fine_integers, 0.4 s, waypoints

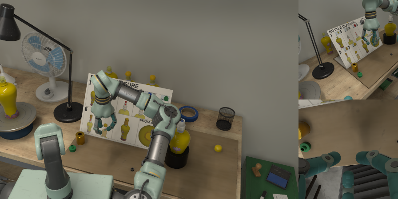R 467 -32 173, 1 3 -100, -79 -62 -3, 27, tips 0 -21 146, 19 11 146, -19 11 146. L 295 352 354, 65 -75 -8, -70 -64 32, 142, tips 0 82 147, 71 -41 147, -71 -41 147. Base. Camera -450 -228 1016, 81 1 -59, 5 -100 6
46673,-3210,17283,-27958,13598,49,2703,0,-2135,14623,1862,1059,14600,-1894,1075,14629,29452,35202,35427,18075,-4923,14404,14210,0,8201,14657,7109,-4106,14652,-7109,-4107,14652,0,0,0

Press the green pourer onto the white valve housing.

47348,6560,11290,-27907,14120,41,2685,0,-2131,14628,1845,1062,14604,-1878,1097,14634,29423,35193,35439,18071,-4942,14417,14210,0,8202,14656,7109,-4107,14652,-7109,-4107,14652,-6,1,2
